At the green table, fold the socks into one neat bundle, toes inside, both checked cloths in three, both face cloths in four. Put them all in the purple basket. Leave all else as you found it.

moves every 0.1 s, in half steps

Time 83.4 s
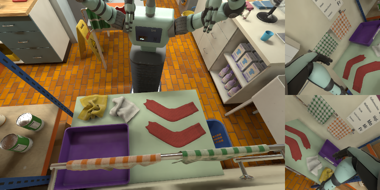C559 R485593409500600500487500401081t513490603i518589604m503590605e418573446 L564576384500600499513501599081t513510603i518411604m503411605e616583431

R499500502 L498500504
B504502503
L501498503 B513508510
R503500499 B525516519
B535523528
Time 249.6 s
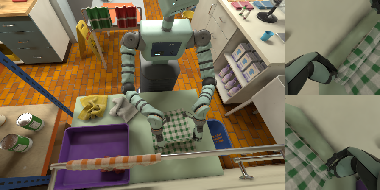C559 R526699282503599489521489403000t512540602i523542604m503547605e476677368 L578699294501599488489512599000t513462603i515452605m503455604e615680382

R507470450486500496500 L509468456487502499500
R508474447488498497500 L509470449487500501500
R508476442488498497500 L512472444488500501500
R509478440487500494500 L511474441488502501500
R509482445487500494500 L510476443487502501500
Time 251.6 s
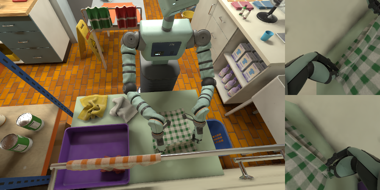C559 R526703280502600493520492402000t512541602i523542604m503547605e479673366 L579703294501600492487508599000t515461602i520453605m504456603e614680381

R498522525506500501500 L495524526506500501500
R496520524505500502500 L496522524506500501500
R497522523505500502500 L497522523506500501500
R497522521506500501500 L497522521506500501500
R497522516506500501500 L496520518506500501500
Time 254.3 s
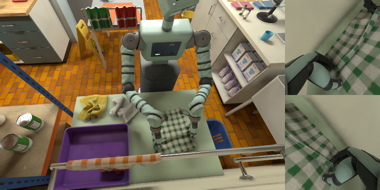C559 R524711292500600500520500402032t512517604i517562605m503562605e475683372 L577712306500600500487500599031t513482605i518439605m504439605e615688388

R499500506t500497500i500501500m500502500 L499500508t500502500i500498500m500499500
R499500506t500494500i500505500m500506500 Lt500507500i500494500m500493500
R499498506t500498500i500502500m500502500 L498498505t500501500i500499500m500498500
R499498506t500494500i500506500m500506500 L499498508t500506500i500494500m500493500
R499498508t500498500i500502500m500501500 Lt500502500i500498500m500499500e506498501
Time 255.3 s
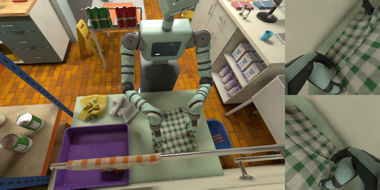C559 R524710294500600500520500402056t513505605i518574605m503574605e474684373 L576710309500600500487500599055t512494605i517427606m503427605e615688389

R499486506t500493500i500507500m500507500 L499486506t500508500i500492500m500492500
R499484508m500506500 L499484506
R499482508t500496500 L499482508
R499478508 L498478510
R499474508 L499476508
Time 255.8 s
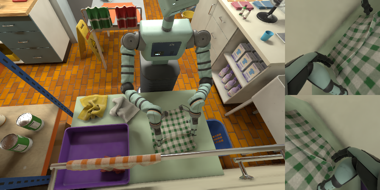C559 R524705296500600500520500402070t513498605i518580606m503580605e473684373 L576705311500600500487500599070t512502605i518419606m503420605e615688389

R498472510 L499472508
R500472511 L498472510
R499482506 L497482507
hold
R499498502
hold
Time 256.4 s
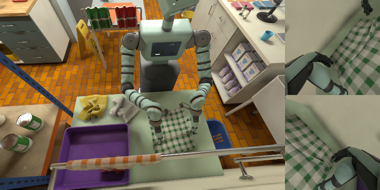C559 R523700297500600500520500402070t513498605i518580606m503580605e474683373 L576701312500600500487500599070t512502605i518419606m503419605e614688388

R499498508t500502500i500499500m500499500 L499498506t500498500i500501500m500501500
R494500534t500504500i500498500 L495498531t501497500
R487500564t500502500i500499500m500498500 L489500559t501491501i500505501m500503500
R483500573500502500500t500503500i500498500e475536537 L488500567498498499500t500498500i500503500
R482500571500502500500t500509501i500494501m500496500 L487500564t500494500i500503500m500503500
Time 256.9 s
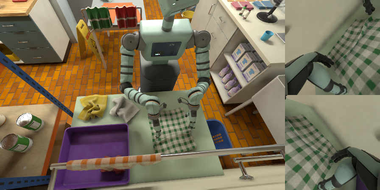C559 R521700308500600499519499402065t513501605i518579606m503579605e470690379 L574701322500600499487501599062t513497605i518423606m503422605e614693394

R484502565t499500500i500499500m500499500 L487502558500498500500t500502499i500498499e493526530
R487504560t500506500i500497500m500497500 L490504552t500499499i500502499m500503500e493522530
R489506554500502500500t500498499i500501499 L492504549500498500500t500497500i500501500e489522530
R491506551t500501500i500497500m500496500 L490504546t500489500i500507500m500505499e488520527
R491506544t500501500i500499500m500498500 L493506541501498498500t500499500i500503500m500502500e489518524
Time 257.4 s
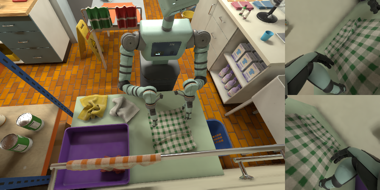C559 R517702324501600498518498402057t513505605i518575605m503575605e466698389 L571701336500600498485502599054t513493605i518425606m503426605e612700403

R492506538t500509500i500495500m500497500 L494506534t500495500i500504500m500502500
R493506530t500502500i500497500m500497500 L494506528500498500500t500503500i500501500m500502501
R496508524t500506500i500496500m500496500 L497508523t499500500i500502500m500503500
R496510518500502500500t500499500i500499500m500498500 L497508516500498500500t500498500m500501500
R497510512t500504500i500498500m500499500 L498510510t500492500i500504500m500502500
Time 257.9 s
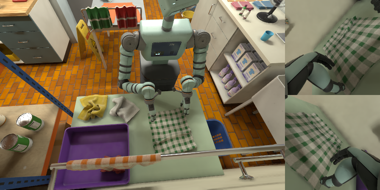C559 R516704331501600498518498402047t513511605i517570606m503571605e464701395 L570703343500600498483502599049t513491605i517429605m503429605e610703408

R498516505t500498500i500499500m500499500 L500518504t500499500i500501500m500501500
R499526502 L501526503t500502500
R502530501 L499530502
R501528503 L499530502
R499522502 L501522503
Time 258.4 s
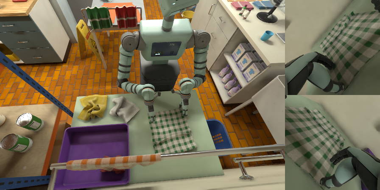C559 R516711332501600498517498402048t513509605i517569606m503570605e461702398 L570711343500600498483502599047t513490605i517431605m503430605e614704410

R499514502 L501512503e513496501
R499508502 L499508502e510496498
R499504502t500502500i500498500m500498500 L499506502
R499502502t500503500 Lt500495500i500503500m500502500
Rt500501500m500498500 Lt501490499i500506499m500504499
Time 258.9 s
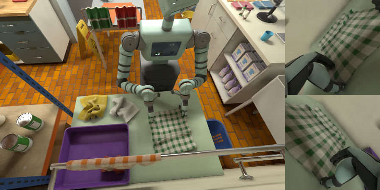C559 R516713332501600498517498402046t513510605i517568606m503569605e460702399 L570713343500600498483502599047t512490605i517431605m503430605e616703411

R500500500497500501500t500505499i500496499m500498499 Lt501482497i500512499m500506499
Rt501516498i500490499m500494499 L502502501498498499500t502475494i500516497m500510498
Rt502526494i500483497m500491498 Lt501482496m500509499
R501500503t502523494i500485497m500490498 Lt501492498
Rt499493501i500504501m500500501 Lt500503501i500499500m500501500
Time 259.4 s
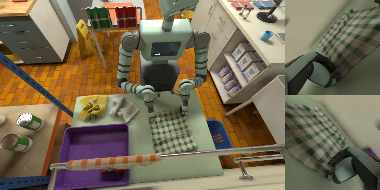C559 R516713332500600497517497402017t514528602i517555604m503561604e460702399 L570713343501600498482502598009t514466600i517448603m504441604e616703411

R499500502498500499500t498486504i500508502m500501502 Lt499511503i500494502m500499501
R499500502 Lt499515504i500491503m500497502
Rt500496501i500501500m500498500 L499500502498500499500t499511503i500495502m500500501
Rt500503500i500497500m500499500 Lm500500501
Rt501508499i500494499m500498499 Lt500502501i500502500m500502500
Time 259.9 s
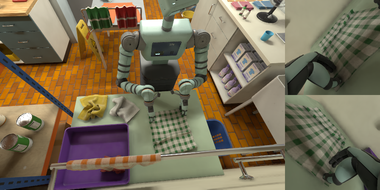C559 R516713332501600497517497402027t513520604i517560605m503560605e460702399 L570713343501600497482503598024t513477604i517441605m504441605e616703411

R499500502498500499500t501513497i500492498m500497499 Lt500498500m500501500
Rt500500501i500500501m500498500 Lt500493499i500504499m500502499
R501500503t500498501i500502501m500500501 L499502502497500501500t501485496i500508498m500504499
Rt500503500i500498500m500498500 Lt502479493i500513496m500507498
Rt500498501i500498500m500496500 Lt503479491i500514495m500508497
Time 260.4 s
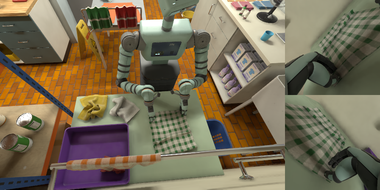C559 R516713332501600496517496402017t513527604i517555605m503558605e460703400 L570713343501600496482504598005t514465601i517450603m504445604e617703411

Rt500505499i500495499m500497499 Lm500507498
R499500502498500499500t500498501i500500501m500499501 L499500502498500499500t502487494i499510496
Rt500500501i500497501m500496501 Lt501487494i499511496m500505499
R499500502497500501500 L501500503t501486494i499512496
R499502502497500501500t500502501i500495500m500494500 L501500503498500499500t502485493i499513495m500505498
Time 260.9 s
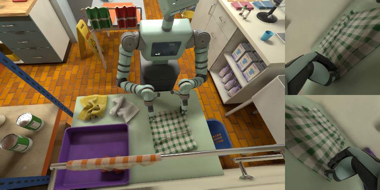C559 R516713332501600495517495402010t513529604i517551606m504552606e459703400 L570713343501600495482505598000t514462600i518450603m503449603e617703411

Rt500505498i500494498m500497498 Li499514495m501506498
R499502502498500499500t501516494i500488496m500494497 L499502502497500501500t502484492
Rt502525489i499483493m500491496 Li500515494
R499502502498500499500t503524489i499484493 Lt502483492m500506498
hold
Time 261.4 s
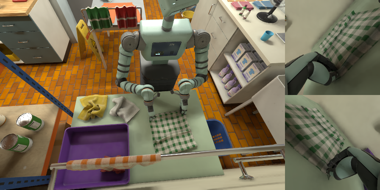C559 R516713332502600493517493402000t512536603i517546605m503546604e458703401 L570713343501600493482507598000t514462601i518451604m504450604e618703411

Rt504522488i499483492m501494497
Rt504523488m501493497 Lt501483491m500507497
Li498516493
R502500501
hold
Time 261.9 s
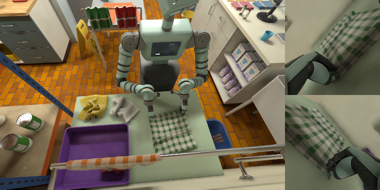C559 R516713332502600493517493402000t512537603i520544604m504546604e458703401 L570713343501600493482507598000t513461601i515450604m503451604e618703411

hold
R499500502 Lt503483491
R500496500 L502498501
R501478494 L502478496
R502456490500498500500 L502458490
R504450486 L502452486
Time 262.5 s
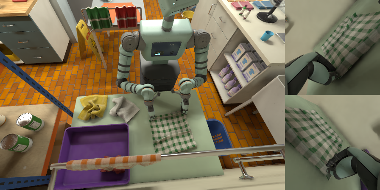C559 R516710331502600493517493402000t512537603i520544604m504546604e460702398 L570710342501600494482506598000t513461601i514450604m503451604e615703410

R503452484e518484464 L503452484501498498500
R504454482502498501500e518482464 L504456482e476490470
R504460480e519482467 L503462479500498500500
R505466478 L503468477
R506472476 L505474478500498500500
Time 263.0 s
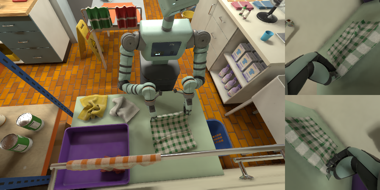C559 R517697325501600494519494402000t512537603i520544604m504546604e465697389 L571698336501600494481506598000t513461601i514450604m503451604e609700402

R505478474502500501500 L507476475503498499500
R506480472 L506480472
R505482469502500501500 L505484469502500501500
R506484466502500501500 L507484468502500501500
R507486464502500501500 L508484466502500501500
